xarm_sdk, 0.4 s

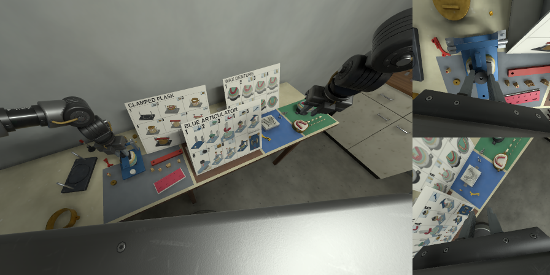R 464 -435 342, 32 -14 -94, -40 -91 0, 26. L 476 376 115, 0 0 -100, 2 -100 0, 29. Base. Camera 121 -7 723, 56 -5 -83, -9 -100 0
right.set_servo_cartesian([463.8, -435.0, 341.7, -179.7, -20.3, -23.9])
right.set_gripper_position(203)
left.set_servo_cartesian([475.7, 376.3, 115.5, 179.8, -0.2, 1.3])
left.set_gripper_position(224)
base.move(0.0, 0.0, 0.0)

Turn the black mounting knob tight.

right.set_servo_cartesian([464.2, -434.5, 342.0, -179.7, -20.3, -23.9])
left.set_servo_cartesian([475.0, 377.2, 113.3, 179.8, -0.2, -29.6])
left.set_gripper_position(339)
